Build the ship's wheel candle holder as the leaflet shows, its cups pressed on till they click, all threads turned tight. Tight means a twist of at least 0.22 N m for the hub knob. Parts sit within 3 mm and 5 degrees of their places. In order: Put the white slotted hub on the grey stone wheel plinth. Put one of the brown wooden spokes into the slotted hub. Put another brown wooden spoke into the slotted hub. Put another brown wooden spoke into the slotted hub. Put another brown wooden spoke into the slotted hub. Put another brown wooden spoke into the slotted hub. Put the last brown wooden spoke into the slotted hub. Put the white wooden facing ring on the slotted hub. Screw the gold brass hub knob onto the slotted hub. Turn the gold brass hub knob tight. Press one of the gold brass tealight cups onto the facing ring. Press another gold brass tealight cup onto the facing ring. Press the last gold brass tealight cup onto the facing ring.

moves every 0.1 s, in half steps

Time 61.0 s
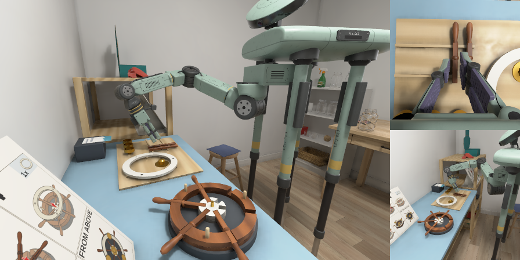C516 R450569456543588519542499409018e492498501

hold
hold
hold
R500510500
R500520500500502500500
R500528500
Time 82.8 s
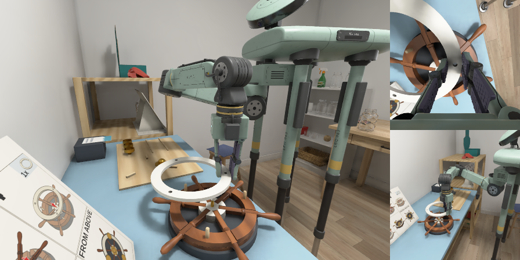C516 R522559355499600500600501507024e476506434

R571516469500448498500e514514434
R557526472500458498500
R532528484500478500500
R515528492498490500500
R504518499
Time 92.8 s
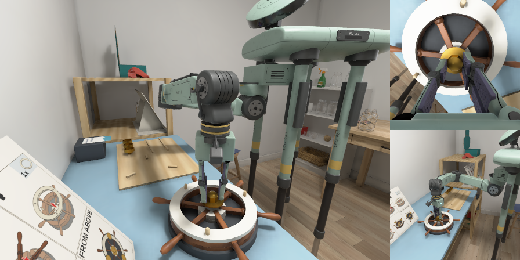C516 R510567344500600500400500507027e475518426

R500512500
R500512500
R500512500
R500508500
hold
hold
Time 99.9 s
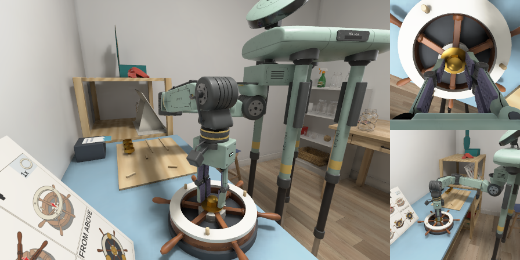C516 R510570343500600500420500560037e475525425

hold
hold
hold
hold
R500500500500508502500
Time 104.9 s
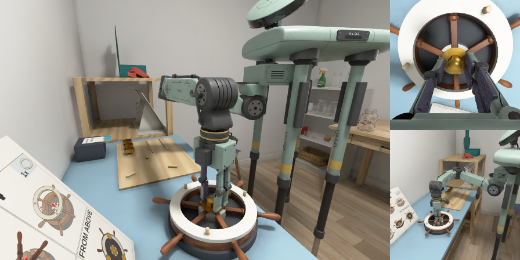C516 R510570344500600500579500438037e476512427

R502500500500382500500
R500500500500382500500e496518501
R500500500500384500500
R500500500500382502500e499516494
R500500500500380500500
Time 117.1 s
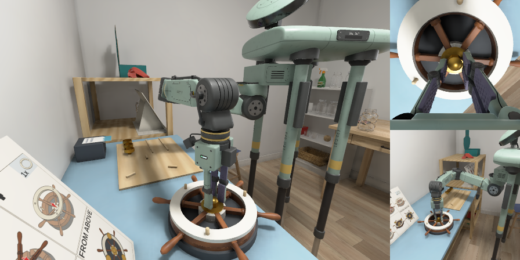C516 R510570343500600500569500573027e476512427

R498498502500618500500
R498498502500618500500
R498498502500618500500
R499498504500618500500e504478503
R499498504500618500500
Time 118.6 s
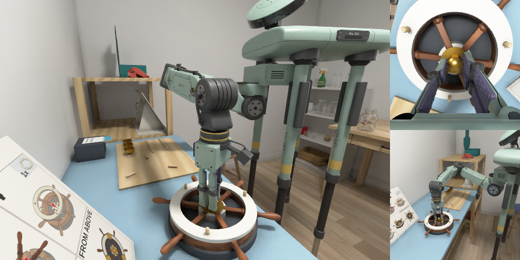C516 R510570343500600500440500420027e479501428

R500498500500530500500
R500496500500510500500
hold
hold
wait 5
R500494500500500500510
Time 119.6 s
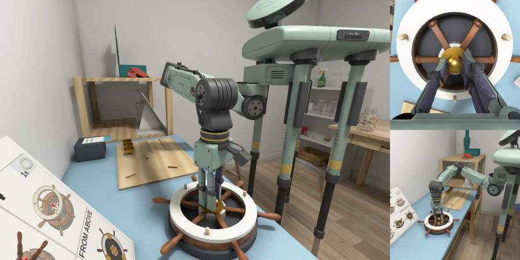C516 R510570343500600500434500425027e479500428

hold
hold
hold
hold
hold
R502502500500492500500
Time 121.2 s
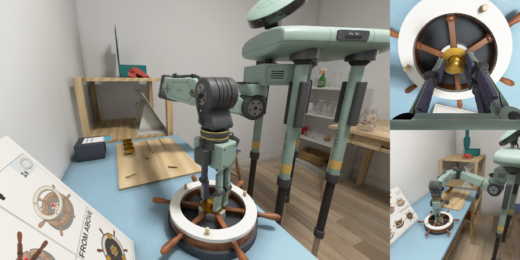C516 R510570343500600500575500434037e476511427

R500500500500382500500e496522499
R500500500500382500500
R500500500500382502500e498514498
R500500500500384500500
R502500500500382500500
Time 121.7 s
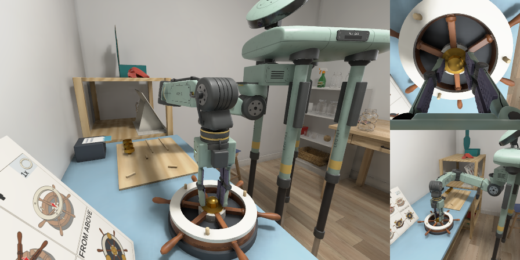C516 R510570344500600500595500532037e475516427

R500500500500384500500e499518494
R500500500500384502500
R500500500500384502500e499512496
R502502500500382500500
R500500500500384500500e500508498
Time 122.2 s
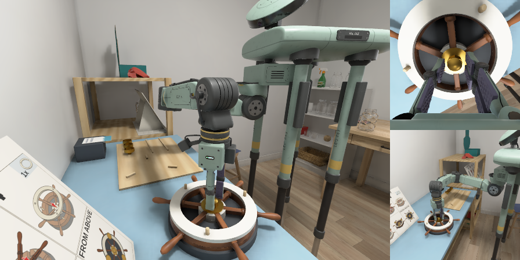C516 R510570343500600500520500598037e475521426

R500500500500384500500
R500498500500384502500
R500500500500382500500e500510498
R500500500502406500500
R498500500500452500500
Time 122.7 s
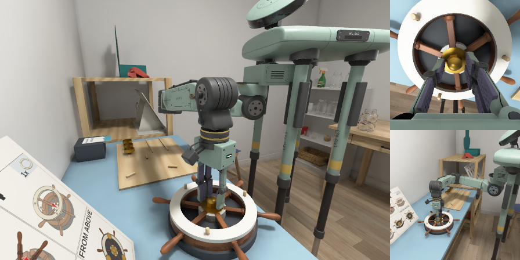C516 R510570344500600500429500571037e475523425

hold
hold
R500500500500500500480
hold
hold
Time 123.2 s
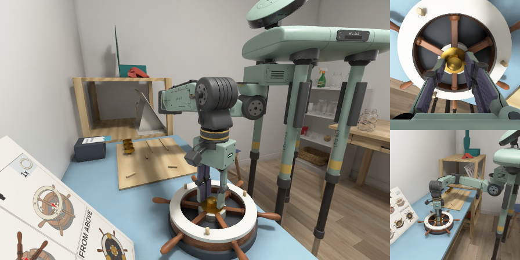C516 R510570343500600500425500566033e475524426

hold
hold
hold
hold
hold
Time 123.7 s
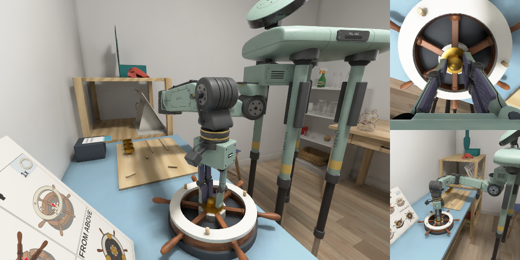C516 R510570343500600499425500566027e475524425

R500500500500524502500
R500500500500566500500
R500500500500600500500e500490502
R498500500500610500500
R498500502500614500500e502484500
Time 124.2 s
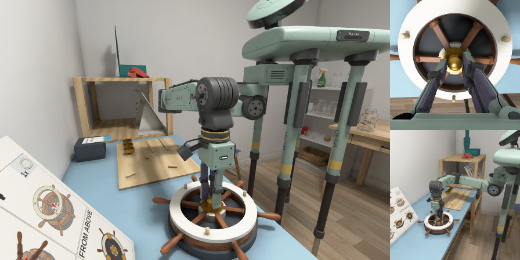C516 R510570343500600500475500597027e475522425

R498500500500614500500
R498500500500612500500e501482504
R500500500500610500500
R498500502500614500500e501480506
R498500502500610500500
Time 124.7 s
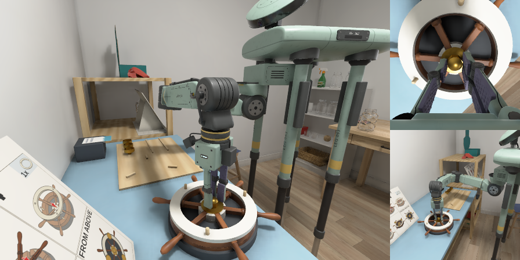C516 R510570343500600500567500574027e475519426

R498500502500612500500e502480504
R498500502500614500500
R500500502500614500500e502478504
R500500502500612500500
R500500502500612500500e504478501
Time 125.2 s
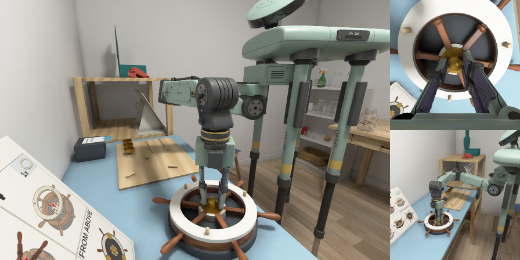C516 R510570343500600500599500484027e476514427

R498500502500612500500
R498500502500614500500e505474505
R498500502500612500500
R500500502498610500500e505474505
R500500502498610500500
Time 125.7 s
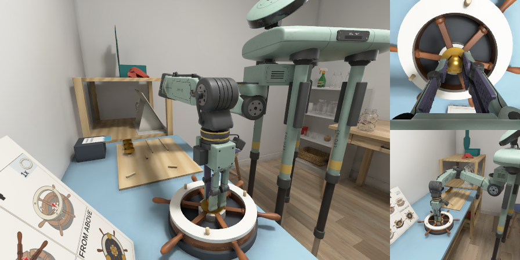C516 R510570343500600500540500408027e477508427

R500500502500590500500
R498500502500558500500e504486501
R498500502500532500500
R498500502500526500500
R500500502500526500500
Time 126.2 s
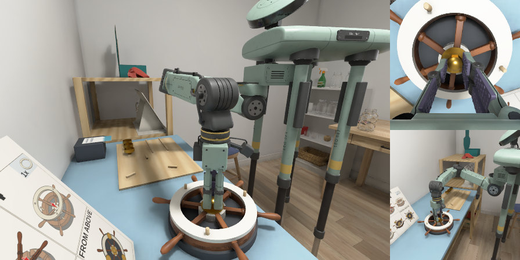C516 R510570343500600500490500401027e478505428

R500500502500526500500
R500500502500526500500e504486501
R500500502500528500500
R498500502500528500500
R498500502500528500500
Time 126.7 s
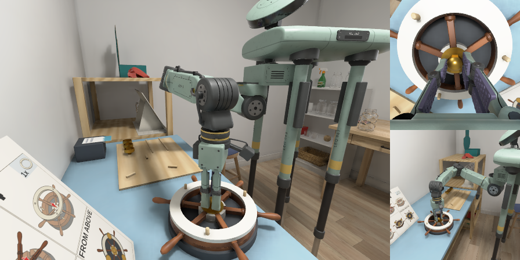C516 R510570343500600500467500406027e478503428

R500500502500528500500
R500500502500528500500
R500500502500524500500
hold
hold
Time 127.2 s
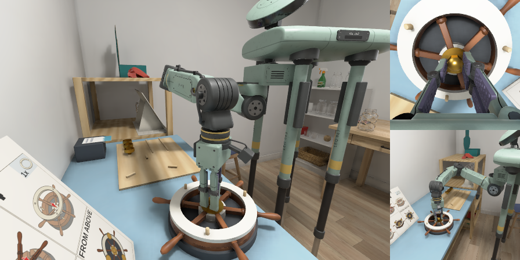C516 R510570343500600499451499413028e479502428

hold
R498500502502504500510
R498500502502504500509
hold
R500498500
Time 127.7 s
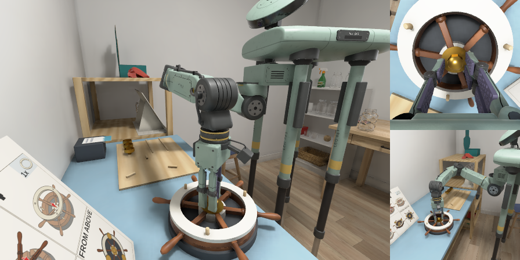C516 R510570344500600500449500414037e479502428

hold
hold
R500492500
R500474500
R495454507500492500500
R484436520500482500500e491502527
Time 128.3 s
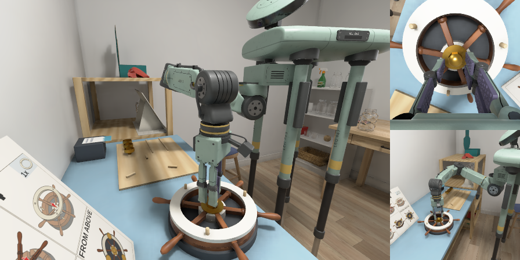C516 R510565344500600500451500413037e479500429

R467438543500464500500e484512548
R448458565500446500500
R438478581500432500477
R433490587500428500500
R433498587502428500500e488528592
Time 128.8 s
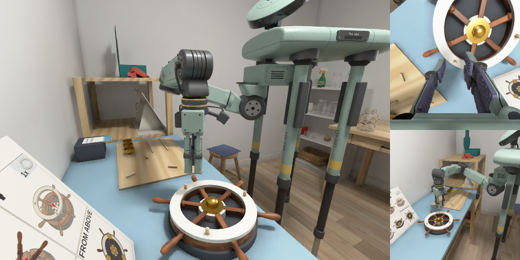C516 R497555360500600499497499400031e474506448

R433502587502428500500
R433502587502426500500e499528589
R434502585502426502500e510508591
R432500585502426502500e516502589
R433500587502428500500e522498588
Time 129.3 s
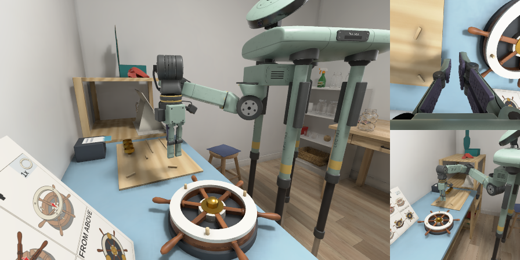C516 R480555383500600499558500418014e475510472

R433502587500428500500e525500585
R431502588500426500500e526504579
R434500585502426502500e529496571
R433500587502426502500e531502567
R435500587500426500500e535496564
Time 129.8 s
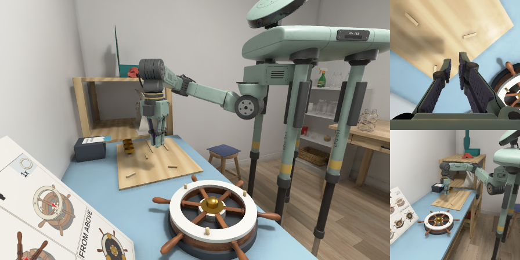C516 R463555405500600500595500470014e482511492

R432500585500426500500e534494556
R432500585500426502500e529504549
R434502585502428502500e526504541
R434502585502428500500e527496537
R432500585502426502500e522500529
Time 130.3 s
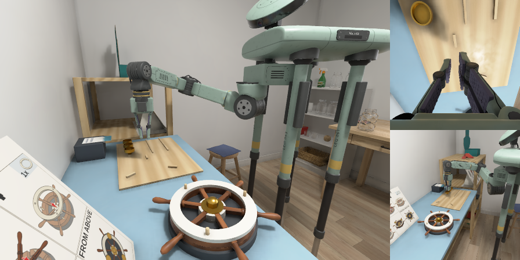C516 R446556427501600500595499533014e490511504

R433500587500424502500e518516528
R433502587500426500500e517504522
R432502585500428500500e516490516
R432500585500426502500e512496513
R434500585500426502500e503510508
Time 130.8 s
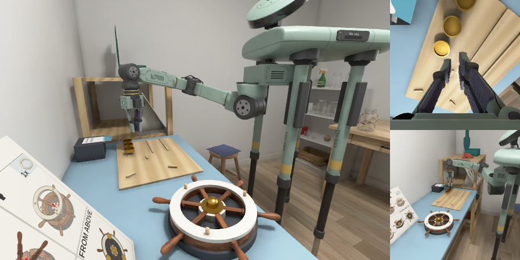C516 R428556449501600499555500583014e494512509

R433502587502426502500e498514502
R434508583502428502500e496510497
R438518579500432502500
R448530565500444502500
R462544547500458502500
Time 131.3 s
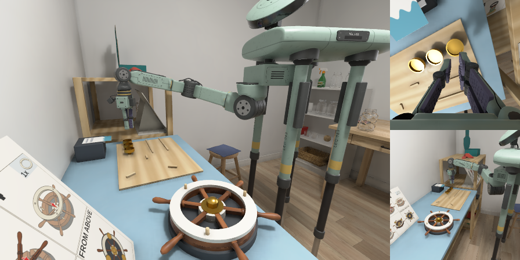C516 R412559471501600499499501600014e492516509

R477550525502474502500
R489544509502488502500
R498528500
hold
hold
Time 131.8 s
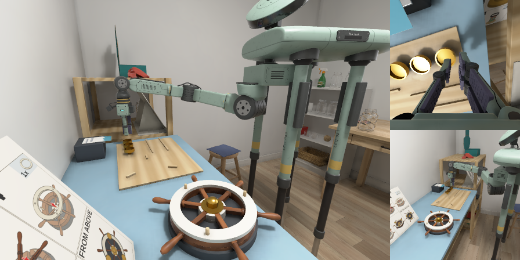C516 R410568474500600500487500599014e491521509

hold
hold
R500500500
R500504500
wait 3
R500510500e502496502
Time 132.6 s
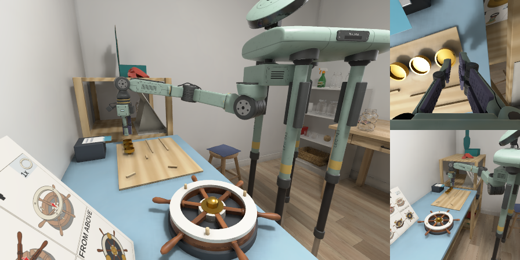C516 R410568474500600500487500599014e492521509

R502520500
R502528502
R502530500
R500528500
R500522500
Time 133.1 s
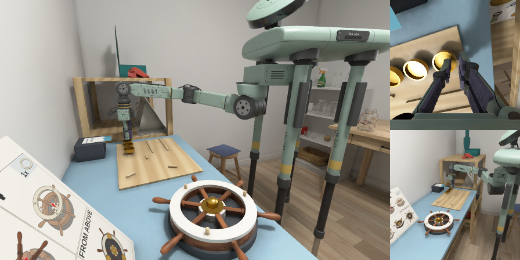C516 R410575474500600500487500599014e492524510

hold
hold
R500500500
R500500500498500500486
hold
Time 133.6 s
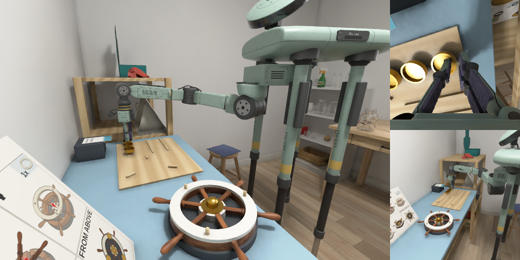C516 R410576474500600500487500599012e492525510

hold
hold
hold
hold
R500500500
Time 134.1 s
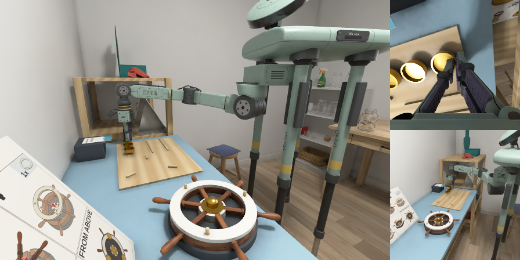C516 R410576474500600500487500599003e492525510

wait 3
R500484500
R500466500
R505440493500498500500
R512424480e499458492
R530424450502496500500e501454492
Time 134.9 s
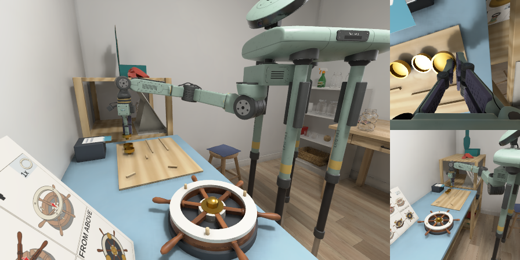C516 R411565472500600500486500599003e492520510

R548438421500494500500e501464494
R562458401500490498500e501476494
R567474396500490498500
R568486390500490498500
R570492388498490498500e483496478
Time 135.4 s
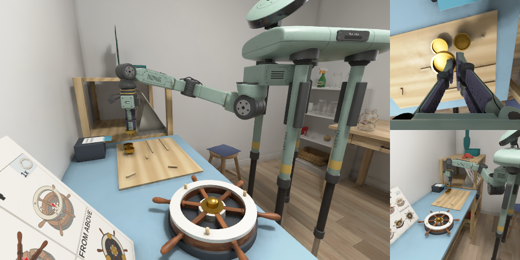C516 R426555449499600501479499598003e492514507

R570496388498490498500e483490474
R568496390500490498500e477490465
R568496388500490498500e472490455
R568496388498490498500e469490448
R570494386498492500500e471486445
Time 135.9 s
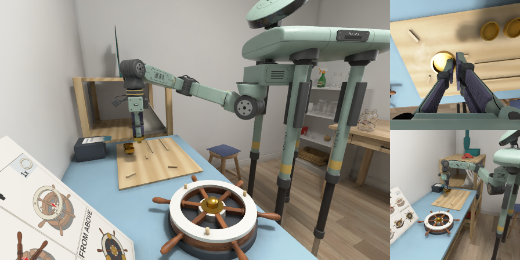C516 R444554420500600500470500595003e486511498

R568494390498492500500e470488437
R568496390500490500500e469488429
R568496390500490498500e470490423
R568496390500490498500e473486417
R570494388498490500500e476486410
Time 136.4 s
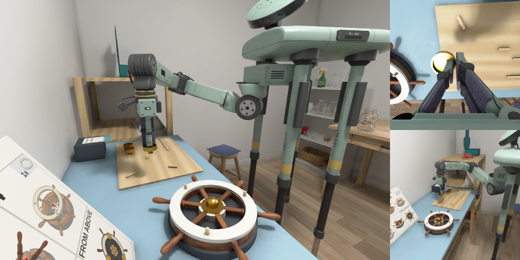C516 R461553391500600501462500593003e478507479

R566494391498490500500e482484408
R568494390498490500500e485488401
R568496390500490500500e491490396
R570496388498490500500e496492392
R569496392498492498500e504492393
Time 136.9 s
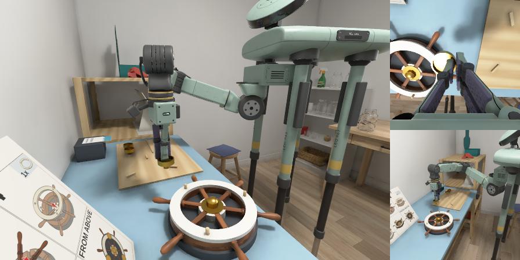C516 R479552363500600501454499589003e475504452

R568494390498492500500e512490390
R567496392498490500500e518494389
R568498390498490500500e525496386
R563508399498490500500e529504395
R557518408498492500500e530510407
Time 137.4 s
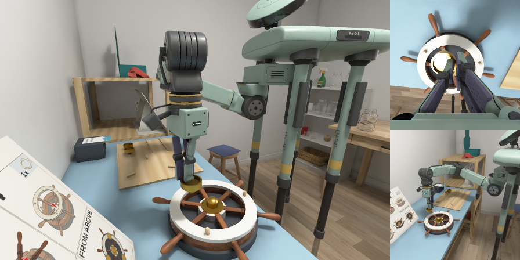C516 R497551335500600500447500585003e480503423

R540532434498494500500
R526542454
R511542478498498500500
R503534492
R500518500
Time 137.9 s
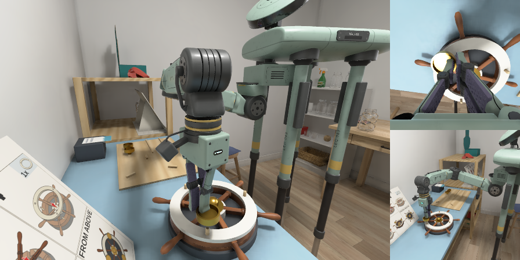C516 R503560325500600500444500583003e483508413

R500506502
hold
hold
R500504500
R500510502
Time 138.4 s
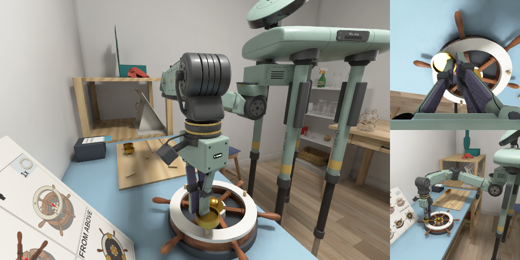C516 R503562325500600500444500583003e483509413

R500514502
R498510500
R500506500
hold
hold
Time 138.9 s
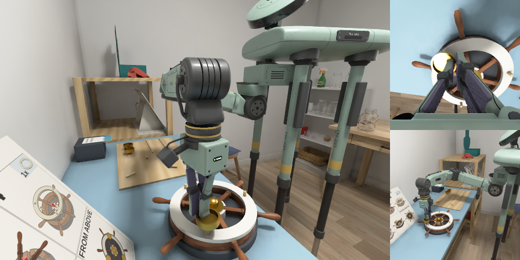C516 R503563325500600499445501583003e482510413

R500498498e502492500
R500492498e504488499
R500486500
R500486502
hold
